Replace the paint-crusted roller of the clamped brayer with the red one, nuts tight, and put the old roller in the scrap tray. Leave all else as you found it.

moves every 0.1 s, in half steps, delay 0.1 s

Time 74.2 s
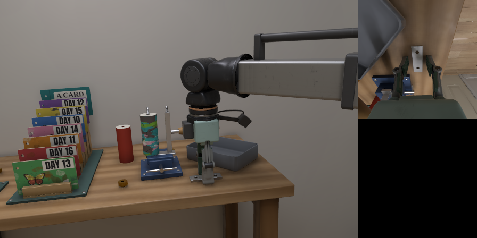C514 R512574406499600500512500401053e531518390

R500498500
R500492500
R500480500
R500454500500504504500
R497424501502508510500
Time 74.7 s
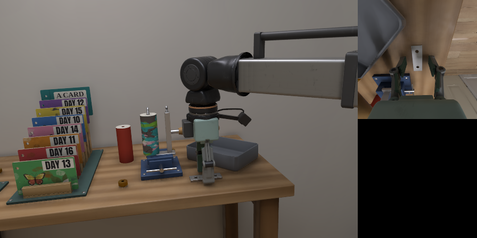C514 R512572406499600500512500401053e531515389

R497394501503514517500
R495372502505516522500
R491360505506518527500
R484356506504520530500
R472358514505522533500
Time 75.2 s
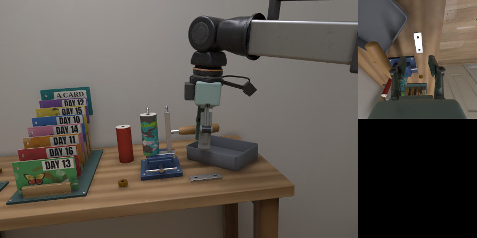C514 R510548407485599504501504400053e537495388

R453364521504522535500
R430384534503524537500
R404414547502522536500
R386452559502522536500
R376488563500520535500
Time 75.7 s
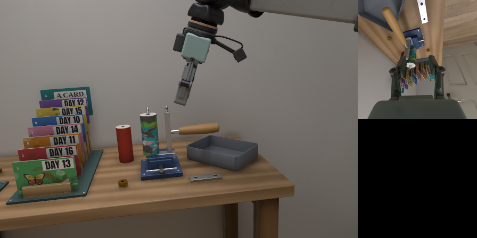C514 R496527414463592510485505401053e535480391

R384524558501520533500
R410560545500516530500
R440582530498512523500
R469586515
R487578505499504506500
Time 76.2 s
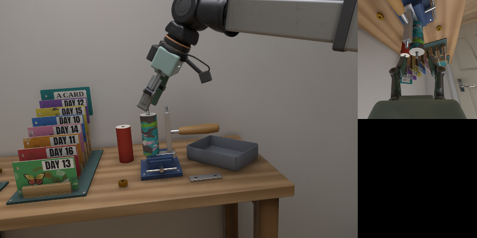C514 R480536422448585514474500403053e527492398

R497562501
R500544500
R500526500
hold
R500504500
